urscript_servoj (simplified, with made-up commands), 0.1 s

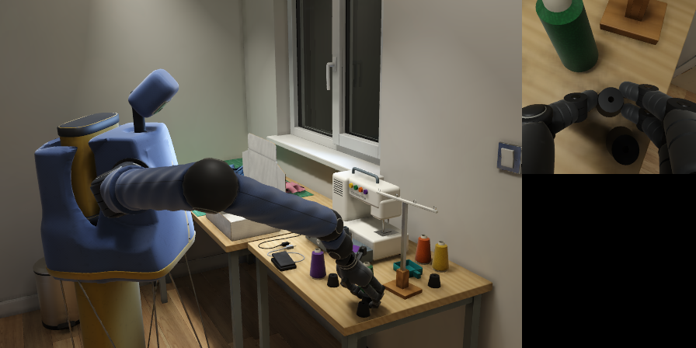R joints 112 42 -131 110 -28 3 -172, 813 -123 32, 29 47 -83, 85 -52 0, 26, tips 0 -25 176, 15 22 178, -15 27 178. Torso joints 545. Camera 834 -1647 858, -21 94 -27, 98 21 -4
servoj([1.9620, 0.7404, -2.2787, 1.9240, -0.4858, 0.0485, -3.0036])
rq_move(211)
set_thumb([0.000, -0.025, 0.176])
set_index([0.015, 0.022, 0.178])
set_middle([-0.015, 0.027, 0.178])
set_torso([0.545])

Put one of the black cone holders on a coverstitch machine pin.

servoj([1.9630, 0.7415, -2.2784, 1.9251, -0.4863, 0.0487, -3.0034])
rq_move(237)
set_thumb([0.000, -0.019, 0.175])
set_index([0.015, 0.019, 0.177])
set_middle([-0.015, 0.022, 0.177])
